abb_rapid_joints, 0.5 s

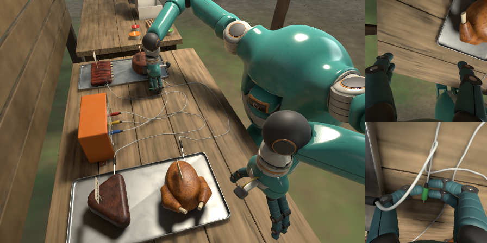R joints 85 111 -75 123 96 -66 -55, 387 -415 -1, 5 0 -100, 2 100 1, 8, tips 0 -14 129, 12 12 130, -12 10 131. L joints 106 88 -62 113 -74 98 -38, 449 288 140, 0 0 -100, 0 -100 0, 126, tips 0 75 145, 12 -74 147, -12 -74 147. Torso joints 401. Base. Camera 716 423 641, -36 -63 -69, -86 51 -1
T_ROB_R: MoveAbsJ [85.1,111.2,-75.1,123.2,96.3,-66.4,-54.9], vmax, fine, tool0;
T_ROB_R: g_MoveTo 8.0;
T_ROB_R: Set_thumb [0.0,-14.0,129.5];
T_ROB_R: Set_index [11.5,11.9,130.2];
T_ROB_R: Set_middle [-11.5,10.4,131.0];
T_ROB_L: MoveAbsJ [106.1,87.9,-62.4,113.2,-73.6,97.7,-37.6], vmax, fine, tool0;
T_ROB_L: g_MoveTo 126.1;
T_ROB_L: Set_thumb [0.0,75.1,145.4];
T_ROB_L: Set_index [11.5,-74.0,146.5];
T_ROB_L: Set_middle [-11.5,-74.1,146.5];
Set_torso [401.4];
Set_base [0.0,0.0,0.0];

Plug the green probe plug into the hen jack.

T_ROB_R: MoveAbsJ [85.3,111.4,-74.8,123.3,96.5,-66.8,-54.9], vmax, fine, tool0;
T_ROB_R: g_MoveTo 0.0;
T_ROB_R: Set_thumb [0.0,1.4,119.4];
T_ROB_R: Set_index [11.5,-0.7,123.4];
T_ROB_R: Set_middle [-11.5,-3.2,123.0];
Set_base [0.1,0.0,0.0];
